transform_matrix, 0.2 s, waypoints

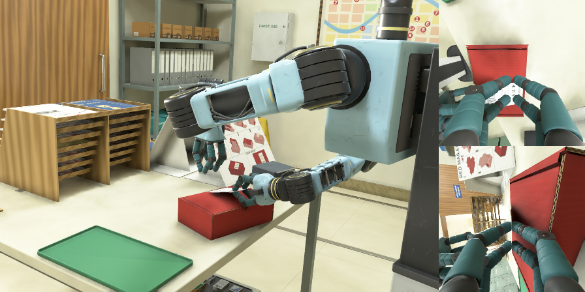R 426 10 105, 95 -9 -31, -31 3 -95, 0, tips 18 -6 130, 19 5 130, -19 5 130, -19 -6 130. L 506 67 165, -1 0 -100, 99 -12 -1, 2, tips 19 10 130, 19 -9 130, -19 -9 130, -19 10 130. Base. Camera -336 911 516, 67 -70 -23, -72 -70 5
right matrix: -0.101 -0.306 0.947 0.426 -0.995 0.034 -0.095 0.010 -0.003 -0.951 -0.308 0.105; gripper: 0.000; thumb: 0.018 -0.006 0.130; index: 0.019 0.005 0.130; middle: -0.019 0.005 0.130; ring: -0.019 -0.006 0.130
left matrix: 0.118 0.993 -0.005 0.506 0.993 -0.118 0.004 0.067 0.003 -0.006 -1.000 0.165; gripper: 0.002; thumb: 0.019 0.010 0.130; index: 0.019 -0.009 0.130; middle: -0.019 -0.009 0.130; ring: -0.019 0.010 0.130
base: 0.000 0.000 0.000

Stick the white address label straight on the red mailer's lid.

right matrix: -0.101 -0.420 0.902 0.422 -0.995 0.040 -0.093 0.010 0.003 -0.907 -0.421 0.100; thumb: 0.018 0.007 0.123; index: 0.019 -0.016 0.117; middle: -0.019 -0.016 0.118; ring: -0.019 0.014 0.119
left matrix: 0.110 0.994 0.001 0.504 0.994 -0.110 -0.001 0.022 -0.001 0.001 -1.000 0.154; gripper: 0.000; thumb: 0.019 0.003 0.127; index: 0.019 0.002 0.126; middle: -0.019 0.001 0.126; ring: -0.019 0.000 0.126
